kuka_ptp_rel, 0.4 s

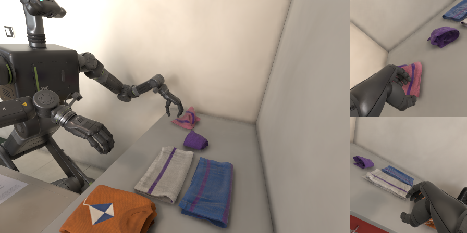R joints 73 52 -75 126 28 -63 76, 505 -111 923, 30 25 -92, 93 13 34, 40, tips 15 19 124, 21 74 125, 4 74 125, -13 75 122, -28 76 110. L joints 21 46 3 108 32 -83 26, 501 443 856, 7 2 -100, -95 -30 -8, 39, tips 15 -20 124, 21 -74 125, 4 -74 125, -13 -75 122, -27 -76 109. Torso joints 240. Base. Camera 954 -517 1304, -38 83 -40, 89 45 9

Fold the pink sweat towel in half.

R: GRIP(40.0)
L: PTP_REL {A1 -0.64, A2 -0.73, A3 -0.28, A4 -0.78, A5 -1.38, A6 0.98, A7 0.72}
L: GRIP(39.5)
